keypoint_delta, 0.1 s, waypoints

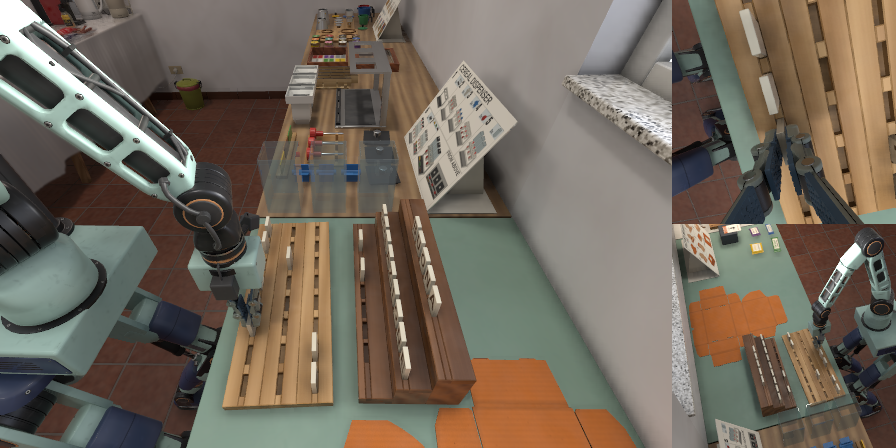R -168 524 308, 0 100 0, 100 0 4, 7. Base. Camera 580, -1 69 73, 100 2 0

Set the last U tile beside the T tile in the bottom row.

R499486500509500500495500500 B500500500
